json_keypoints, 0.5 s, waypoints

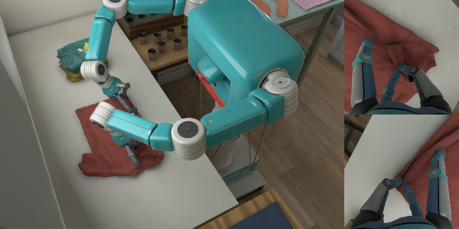R 434 -171 806, -43 -2 -90, 90 -1 -43, 0, tips 0 -5 124, 83 0 119, 0 8 124, -84 0 118. L 478 84 819, -36 10 -93, -89 24 38, 0, tips 0 1 122, 76 0 122, 0 -8 125, -75 0 122. Base. Camera 626 697 1799, -27 -55 -79, -90 43 1
{"right": {"points": [484.8, -169.7, 914.1, 424.6, -171.4, 809.8, 442.7, -171.5, 801.3], "thumb": [0.0, -5.0, 123.9], "index": [83.2, 0.0, 118.7], "middle": [0.0, 8.0, 124.3], "ring": [-84.5, 0.0, 117.9]}, "left": {"points": [521.7, 72.4, 930.0, 469.1, 86.6, 822.6, 487.0, 81.8, 815.1], "thumb": [0.0, 0.9, 122.4], "index": [75.7, 0.0, 122.0], "middle": [0.0, -8.2, 125.5], "ring": [-75.3, 0.0, 121.6]}, "base": [0.0, 0.0, 0.000]}

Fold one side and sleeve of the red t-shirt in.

{"right": {"points": [486.8, -169.8, 916.0, 414.4, -171.3, 815.2, 473.8, -171.6, 792.6], "thumb": [0.0, -28.2, 122.7], "index": [97.0, 0.0, 107.1], "middle": [0.0, 28.2, 123.1], "ring": [-94.8, 0.0, 109.7]}, "left": {"points": [524.5, 74.5, 932.1, 458.1, 91.2, 828.6, 516.4, 76.6, 808.2], "thumb": [0.0, 28.1, 123.0], "index": [95.3, 0.0, 108.8], "middle": [0.0, -28.4, 122.0], "ring": [-95.4, 0.0, 109.8]}, "base": [0.2, 0.0, 0.001]}
